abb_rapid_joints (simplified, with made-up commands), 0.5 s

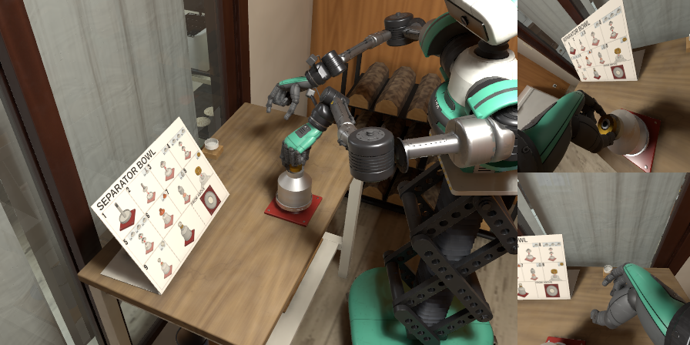R joints 49 70 -58 124 31 -56 113, 518 -202 1035, 37 52 -77, 82 -57 0, 34, tips 16 13 124, 16 80 126, 6 43 74, -10 40 66, -21 39 59. L joints 86 13 -99 98 48 -96 113, 464 -28 969, 0 1 -100, -90 -45 0, 19, tips 16 -23 124, 15 -71 125, 6 -44 70, -10 -40 62, -21 -39 56. Torso joints 337. Base. Camera 493 1097 1846, 5 -78 -63, -100 -6 -2
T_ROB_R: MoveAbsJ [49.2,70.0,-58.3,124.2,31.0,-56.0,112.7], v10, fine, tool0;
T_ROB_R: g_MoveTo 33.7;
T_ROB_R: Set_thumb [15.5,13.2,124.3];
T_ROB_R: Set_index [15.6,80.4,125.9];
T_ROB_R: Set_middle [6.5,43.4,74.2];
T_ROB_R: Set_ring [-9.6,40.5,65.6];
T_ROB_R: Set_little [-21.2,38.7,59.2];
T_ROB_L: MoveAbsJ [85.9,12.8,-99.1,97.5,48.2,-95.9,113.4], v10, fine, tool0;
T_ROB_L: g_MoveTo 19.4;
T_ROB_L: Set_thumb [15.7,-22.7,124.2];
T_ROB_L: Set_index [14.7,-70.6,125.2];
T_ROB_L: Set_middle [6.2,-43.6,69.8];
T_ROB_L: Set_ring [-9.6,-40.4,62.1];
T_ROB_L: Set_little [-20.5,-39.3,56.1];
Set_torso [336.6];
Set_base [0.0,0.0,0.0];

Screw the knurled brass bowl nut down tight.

T_ROB_R: MoveAbsJ [49.1,70.0,-58.3,124.3,31.0,-56.1,112.8], v10, fine, tool0;
T_ROB_R: g_MoveTo 33.8;
T_ROB_R: Set_thumb [15.4,13.2,124.3];
T_ROB_R: Set_index [15.5,80.2,125.9];
T_ROB_R: Set_middle [6.5,43.4,74.3];
T_ROB_R: Set_ring [-9.6,40.0,65.8];
T_ROB_R: Set_little [-21.0,38.7,59.3];
T_ROB_L: MoveAbsJ [90.2,30.2,-103.6,108.0,50.5,-55.5,62.7], v150, fine, tool0;
T_ROB_L: g_MoveTo 4.3;
T_ROB_L: Set_thumb [15.8,-42.6,119.2];
T_ROB_L: Set_index [17.8,-50.1,119.4];
T_ROB_L: Set_middle [6.2,-43.6,64.3];
T_ROB_L: Set_ring [-9.6,-41.3,57.2];
T_ROB_L: Set_little [-20.9,-40.3,52.6];
Set_base [0.0,0.1,0.0];
